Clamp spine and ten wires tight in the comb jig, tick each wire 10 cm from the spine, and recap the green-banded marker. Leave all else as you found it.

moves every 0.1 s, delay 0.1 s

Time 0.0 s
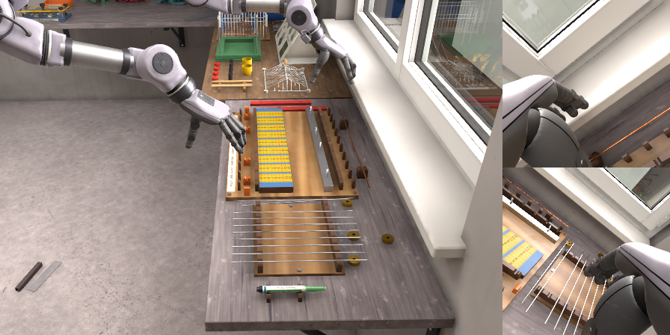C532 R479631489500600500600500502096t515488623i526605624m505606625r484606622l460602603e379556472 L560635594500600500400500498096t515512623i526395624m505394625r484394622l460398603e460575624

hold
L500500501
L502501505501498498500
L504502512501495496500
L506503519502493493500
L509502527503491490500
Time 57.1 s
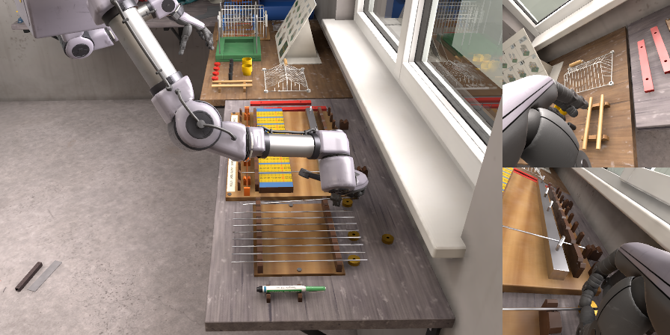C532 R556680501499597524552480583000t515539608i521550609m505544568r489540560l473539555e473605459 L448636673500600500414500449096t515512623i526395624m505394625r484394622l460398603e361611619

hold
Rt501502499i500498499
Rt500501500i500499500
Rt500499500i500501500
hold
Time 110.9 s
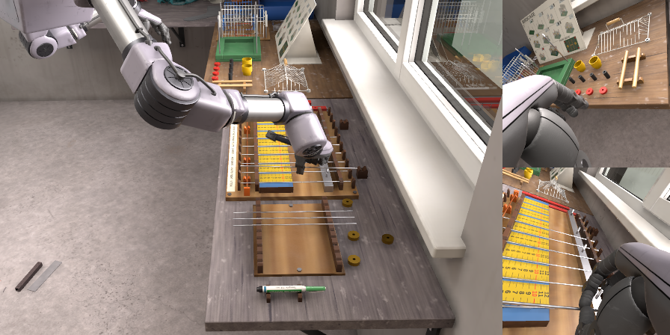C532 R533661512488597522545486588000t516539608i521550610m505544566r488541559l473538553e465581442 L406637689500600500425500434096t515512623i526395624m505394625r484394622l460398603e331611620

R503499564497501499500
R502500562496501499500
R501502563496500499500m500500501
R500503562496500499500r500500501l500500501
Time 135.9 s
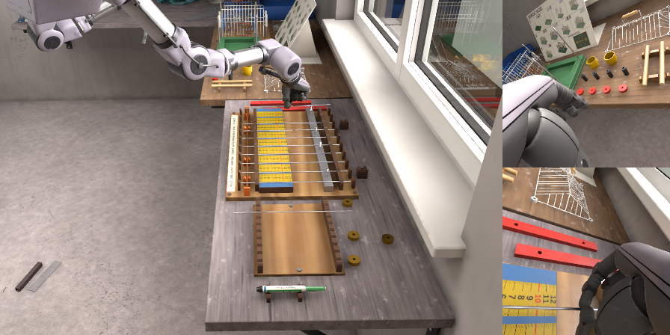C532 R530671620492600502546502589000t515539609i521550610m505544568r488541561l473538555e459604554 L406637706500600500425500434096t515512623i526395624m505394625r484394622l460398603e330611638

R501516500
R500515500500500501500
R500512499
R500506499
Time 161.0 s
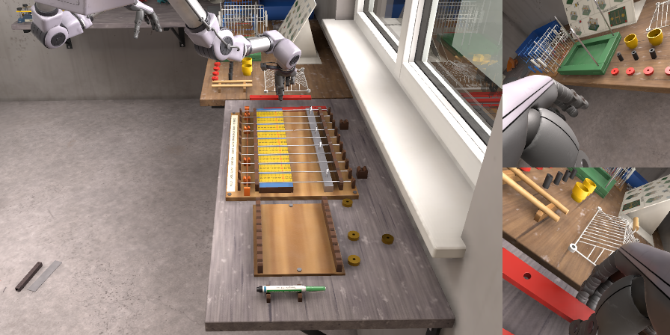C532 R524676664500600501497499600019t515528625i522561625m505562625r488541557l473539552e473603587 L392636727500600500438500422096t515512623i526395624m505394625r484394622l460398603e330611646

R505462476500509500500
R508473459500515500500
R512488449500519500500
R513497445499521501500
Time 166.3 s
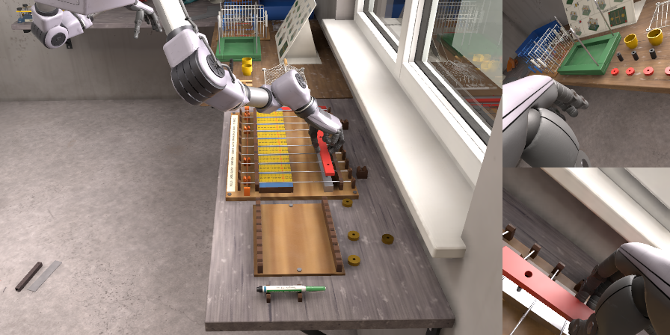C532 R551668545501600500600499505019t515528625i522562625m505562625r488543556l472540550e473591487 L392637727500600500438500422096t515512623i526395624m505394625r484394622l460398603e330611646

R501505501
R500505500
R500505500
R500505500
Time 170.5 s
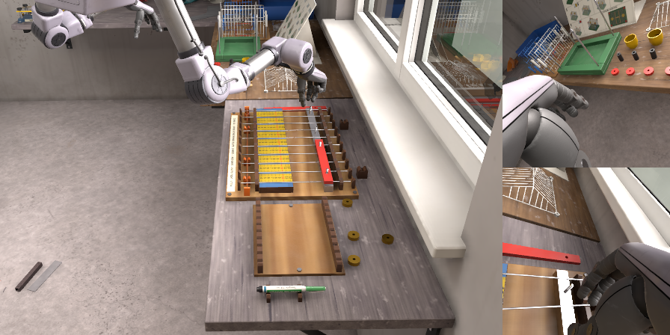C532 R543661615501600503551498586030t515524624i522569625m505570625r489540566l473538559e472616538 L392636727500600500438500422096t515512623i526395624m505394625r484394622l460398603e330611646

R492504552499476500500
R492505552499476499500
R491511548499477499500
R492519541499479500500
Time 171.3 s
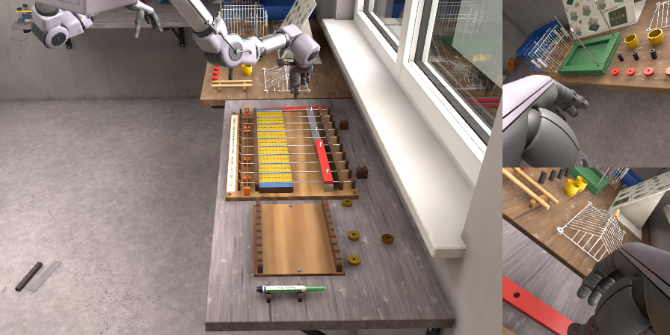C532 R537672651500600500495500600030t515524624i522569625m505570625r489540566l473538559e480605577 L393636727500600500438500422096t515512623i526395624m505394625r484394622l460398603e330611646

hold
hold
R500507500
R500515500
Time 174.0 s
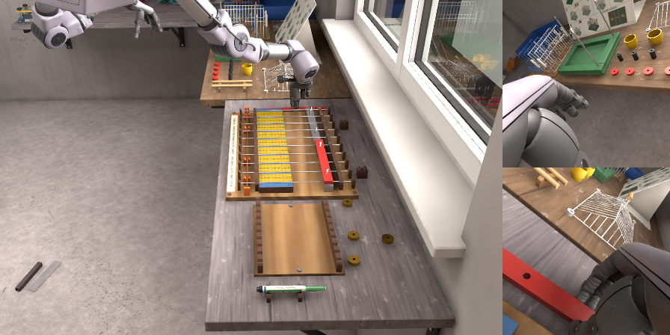C532 R537684650500600501495499600019t515528624i522561625m505562625r489540561l473538555e484600582 L393637727500600500438500422096t515512623i526395624m505394625r484394622l460398603e330611646

R499500500
R499492501r500501497l500501498
R499481501
R500469500
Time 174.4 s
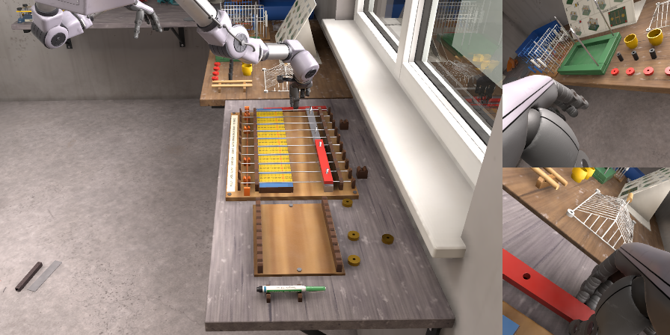C532 R537683651500600501495499600019t515528624i522562625m505562625r488541558l473539553e483601581 L392637727500600500438500422096t515512623i526395624m505394625r484394622l460398603e330611646

R501463497500501500500r500501499l500501499
R503463492500508500500
R504468486500516501500
R505479481500520501500
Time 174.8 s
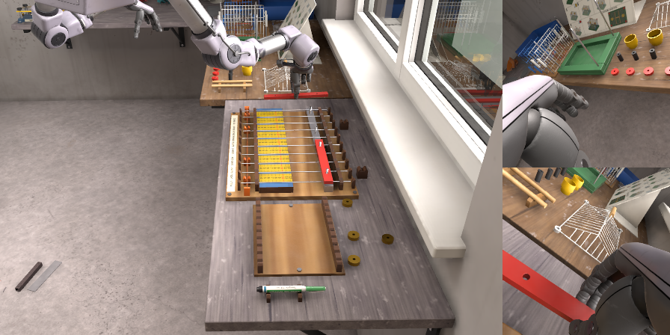C532 R537668649501600501500499600019t515528624i522562625m505562625r488542556l472540552e478607574 L393636727500600500438500422096t515512623i526395624m505394625r484394622l460398603e330611646

R506490479500522500500
R507496478500524500500
R506498478500524500500
R507499478500524500500
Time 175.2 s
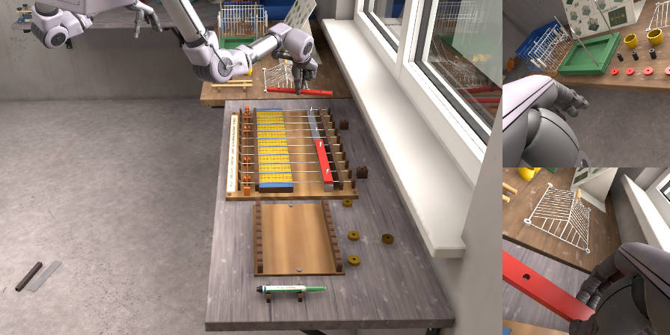C532 R540662640500600501532499595019t515528624i522562625m505562625r488542556l472540552e473613564 L392636727500600500438500422096t515512623i526395624m505394625r484394622l460398603e330611646

R506500479500523500500
R506500479500523500500
R506500478500524500500
R507499478500524500500
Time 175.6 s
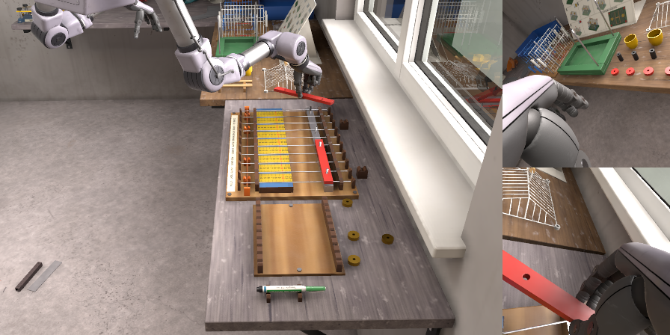C532 R543662631500600501563499577019t515528624i522562625m505562625r488542556l472540552e467616558 L392636727500600500438500422096t515512623i526395624m505394625r484394622l460398603e330611646

R507499478499524500500
R506499479499523500500
R506499479500524500500
R506500478500524500500
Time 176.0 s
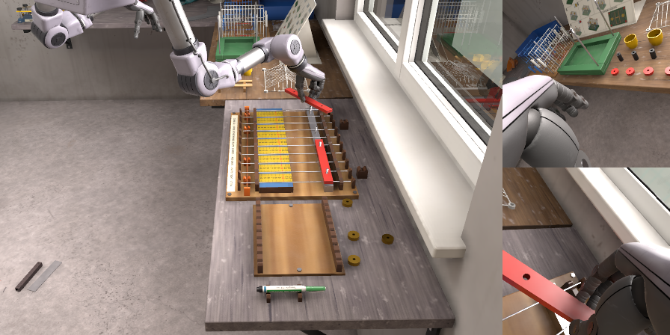C532 R546662621500600501586499550019t515528624i522562625m505562625r488542556l472540552e464618554 L392637727500600500438500422096t515512623i526395624m505394625r484394622l460398603e330611646

R507500478499523500500
R507501479499523500500
R506503480500522500500
R504510486500515500500
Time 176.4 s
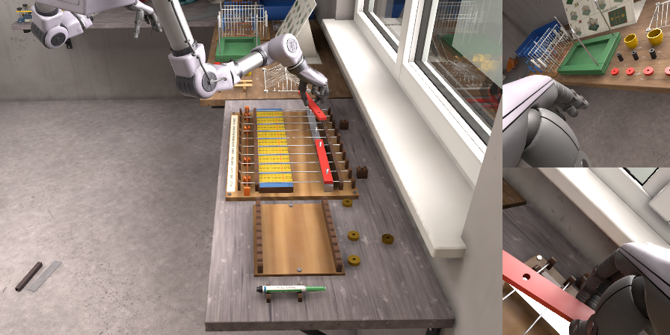C532 R549662612500600500599500517019t515528624i522562625m505562625r488542556l472540552e463618553 L392637727500600500438500422096t515512623i526395624m505394625r484394622l460398603e330611646

R502515493499507500500
R501511499
R500504501500501500500
hold
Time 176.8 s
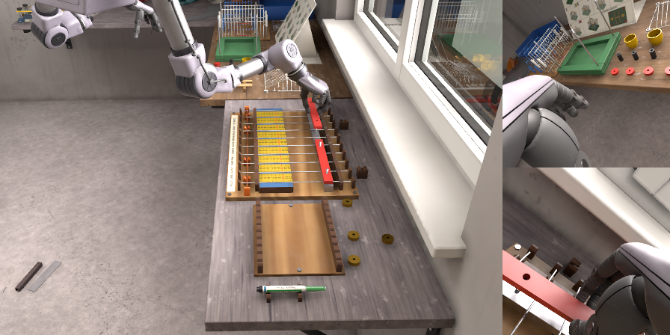C532 R550667608500600500600500503019t515528624i522562625m505562625r488542556l472540552e463618553 L392637727500600500438500422096t515512623i526395624m505394625r484394622l460398603e330611646

R500499500
hold
R500502500501499500500
R500504499502500500500
R500505499502500500500
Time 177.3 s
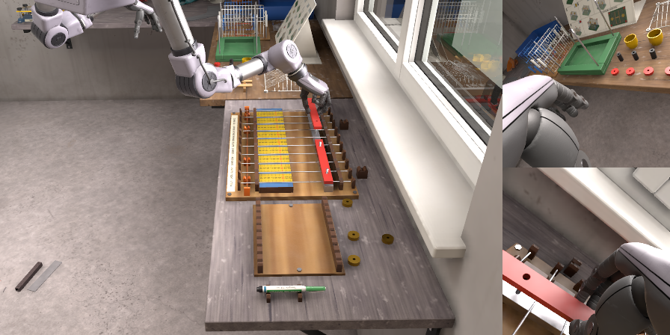C532 R550667608500600501600500502019t515528624i522562625m505562625r488542556l472540552e463618553 L392636727500600500438500422096t515512623i526395624m505394625r484394622l460398603e330611646

R500505500502500500500
R500506500
R500506499
R500506500t503520494i499489496m500492497l500501499
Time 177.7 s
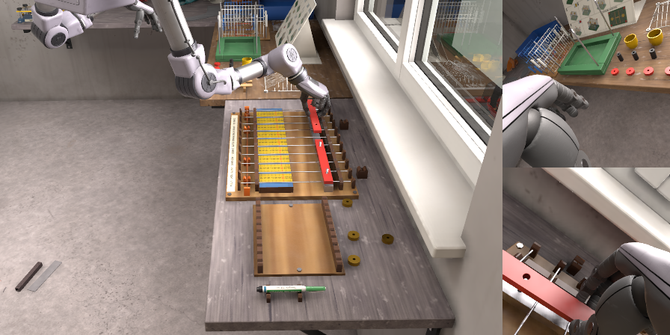C532 R550670608500600503600500502019t515528624i522562625m505562625r488542556l472540552e463618552 L392637727500600500438500422096t515512623i526395624m505394625r484394622l460398603e330611646

R500505500
R500505500
R500505500
R500505500
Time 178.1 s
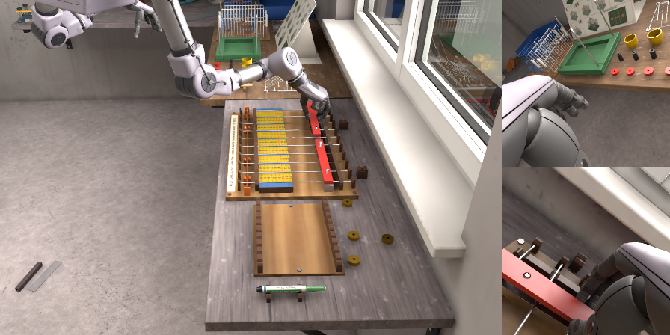C532 R549672608500600503600500502019t516528624i522562625m505562625r488542556l472541551e463618552 L392636727500600500438500422096t515512623i526395624m505394625r484394622l460398603e330611646

R501505500
R500504500
hold
hold
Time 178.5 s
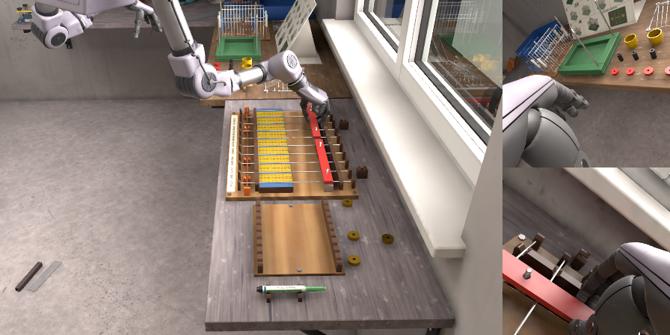C532 R550675608500600503600500502019t516528624i522562625m505562625r488542556l472541551e463618552 L392637727500600500438500422096t515512623i526395624m505394625r484394622l460398603e330611646

Rt502518495i499491497m500494498
Rt501507498i500496499m500497499
Rt500499500i500501500m500500499
Rm500501500
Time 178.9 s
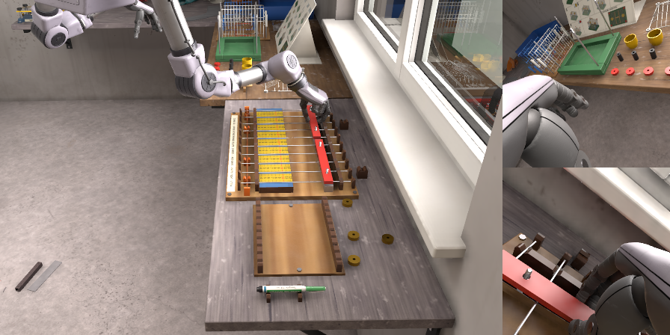C532 R550675608500600503600500502019t516528624i522562625m505562625r488542556l472541551e463618552 L392637727500600500438500422096t515512623i526395624m505394625r484394622l460398603e330611646

Ri500501500
Rt500499500i500501500m500501500
Rt500498500i500502500m500502500
Rt500496500i501506500m500506500r500499502l500499502
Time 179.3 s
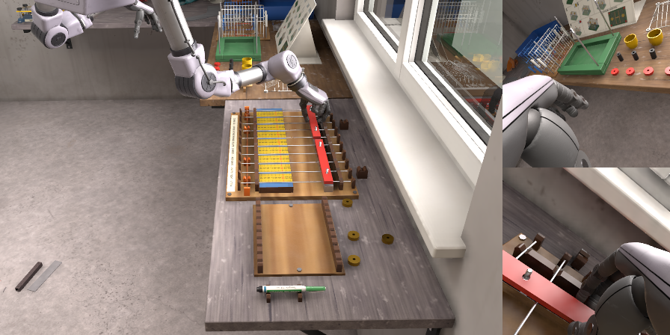C532 R549675608500600503600500502023t515526625i522564626m505564625r488542556l472541551e463618552 L392637727500600500438500422096t515512623i526395624m505394625r484394622l460398603e330611646

Rr500499505l500499504
Rt500499500r500498507l500499504
Rt500501500r500498506l500499505
R501494500r500499505l500499504
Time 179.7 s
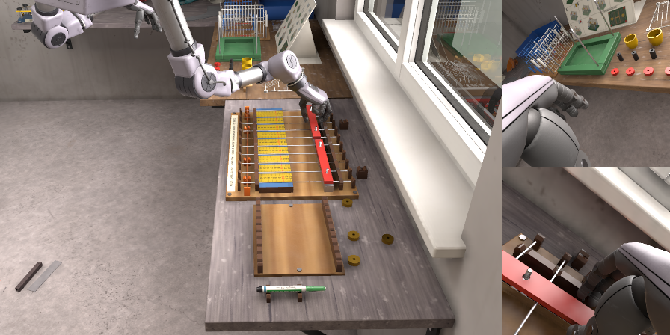C532 R549675608500600503600500502031t515522625i522569626m505568625r488541560l472540554e463618552 L392637727500600500438500422096t515512623i526395624m505394625r484394622l460398603e330611646

R501486500m500502501l500499504
R500482500r500500502l500499503
R500483500
R500489500r500500501
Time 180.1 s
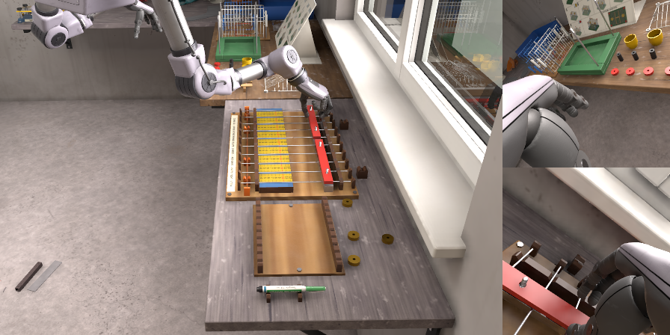C532 R550670608500600503600500502031t515524625i522570626m505570626r489540565l473538559e463618552 L393637727500600500438500422096t515512623i526395624m505394625r484394622l460398603e330611646

hold
Rm500499500
R500500500
hold
B500504491
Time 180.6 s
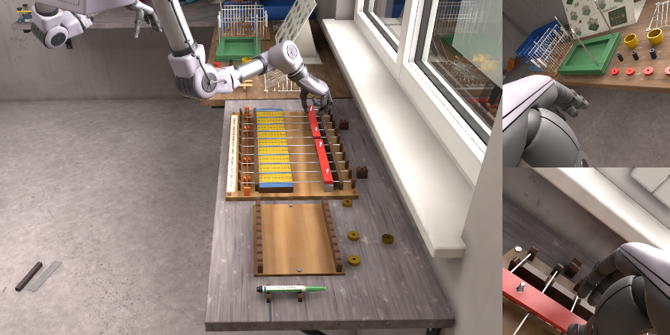C532 R550667608500600503600500502031t515524625i522570626m505569626r489540566l473538560e463618551 L392637727500600500438500422096t515512623i526395624m505394625r484394622l460398603e330611646

B501511475
B503519458
B504523449
B503522450
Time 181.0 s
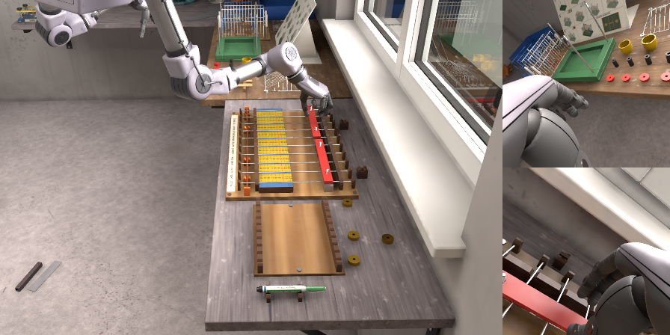C532 R549667600500600503600500495031t515524625i522570626m505569626r489540566l473538560e459618550 L400637729500600500432500426096t515512623i526395624m505394625r484394622l460398603e333611653

B502518460
B501510479
hold
hold
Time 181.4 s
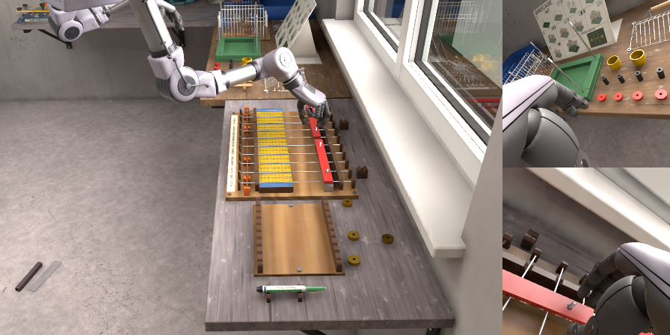C532 R546667587501600503599500484031t515524625i522570626m505569626r489540566l473538560e450618548 L413636733500600500424500435096t515512623i526395624m505394625r484394622l460398603e337611665

hold
hold
hold
hold
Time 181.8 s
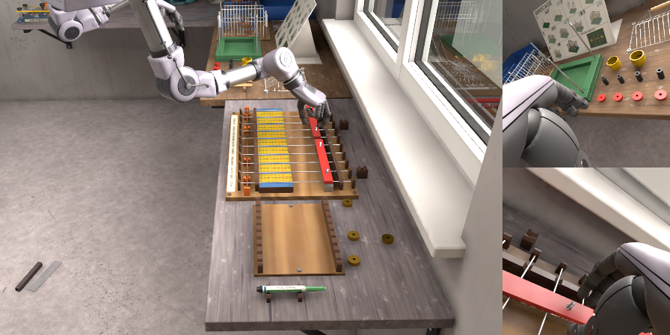C532 R546667587501600503599500484031t515524625i522570626m505569626r489540566l473538560e451618548 L413637733500600500424500434096t515512623i526395624m505394625r484394622l460398603e337611665

R501497491500499500500
R502494480499498500500
R504491465498498500500
R505489455498497500500
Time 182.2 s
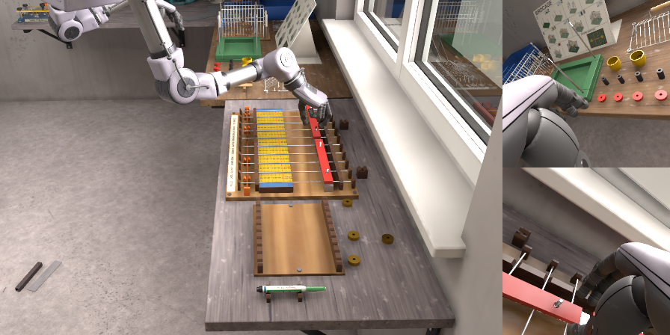C532 R547665581501600502599500486031t515524625i522570626m505569626r489540566l473538560e451618544 L413637733500600500424500434096t515512623i526395624m505394625r484394622l460398603e337611665

R507488448499496500500
R508490445499496500500
R509492443499496500500
R510494443499496500500
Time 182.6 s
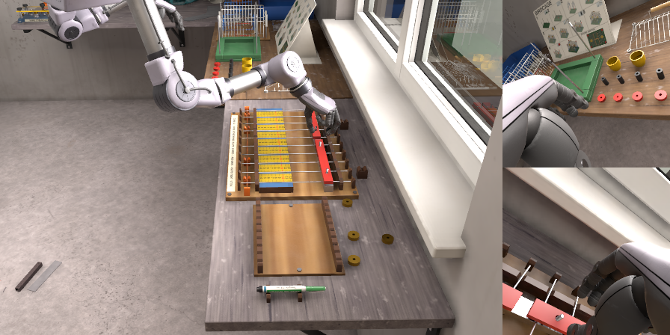C532 R550661559501600500600499491031t515524625i522570626m505569626r489540566l473538560e454613521 L413637733500600500424500435096t515512623i526395624m505394625r484394622l460398603e337611665

R511497444499497500500
R511499443499497500500
R512501444500497500500
R512503443500497500500
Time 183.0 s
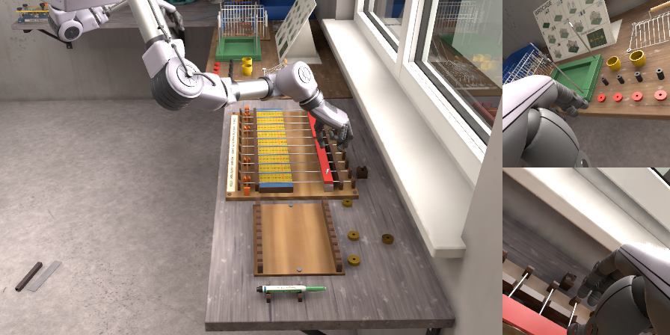C532 R555660534501600499600499496031t515524625i522570626m505569626r489540566l473538560e460598495 L413636733500600500424500435096t515512623i526395624m505394625r484394622l460398603e337611665

R513505444500497500500
R513509447501497501500
R511517456501497500500
R508523469
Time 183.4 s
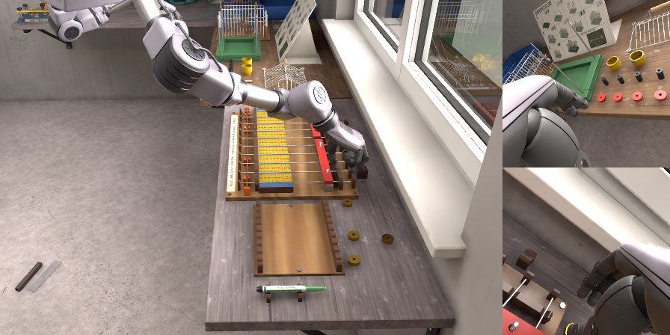C532 R560663511500600500600500501031t515524625i522570626m505569626r489540566l473538560e465582483 L413637733500600500424500434096t515512623i526395624m505394625r484394622l460398603e337611665

R503525485
R501522496
R500513500
hold
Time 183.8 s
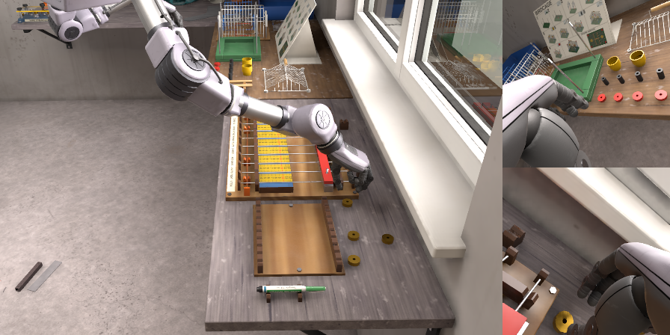C532 R562672505500600500600500502031t515524625i522570626m505569626r489540566l473538560e465589488 L413636733500600500424500434096t515512623i526395624m505394625r484394622l460398603e337611665

hold
hold
R500509500t500499500i500501500m500502500
R500517500t500497500i500504500m500504500
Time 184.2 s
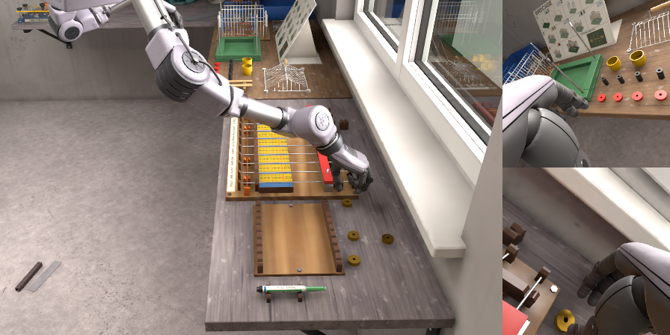C532 R562673505501600500600499502031t515524625i522570626m505569626r489540566l473538560e465590489 L413637733500600500424500434096t515512623i526395624m505394625r484394622l460398603e337611665

R500520501
R500519501
R500516500
R500513500
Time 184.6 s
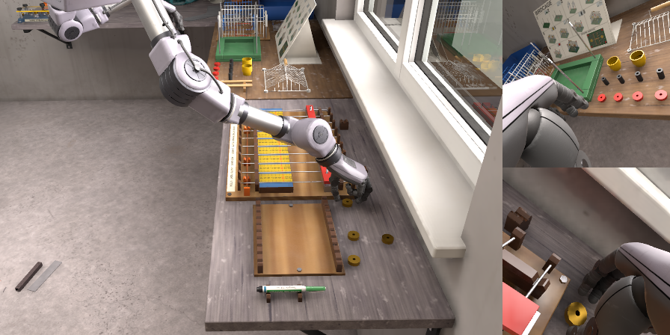C532 R562681505500600500600500502037t515521625i523573626m505573626r489540566l473538560e465596496 L413636733500600500424500434096t515512623i526395624m505394625r484394622l460398603e337611665

R500507500
hold
hold
Rt500503500i500498500m500497500
Rt500506500i499494500m500494500
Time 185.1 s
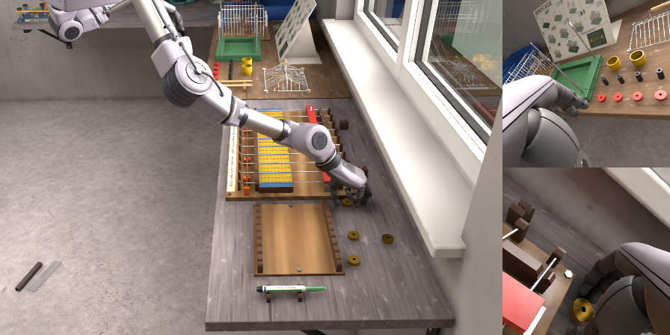C532 R562684505501600500600499502038t515521625i523574626m505573626r489540566l473538560e465598499 L413637733500600500424500434096t515512623i526395624m505394625r484394622l460398603e337611665

hold
Rt500505500i499494500m500494500
Rt500505500i499494500m500494500
Ri499494500m500494500
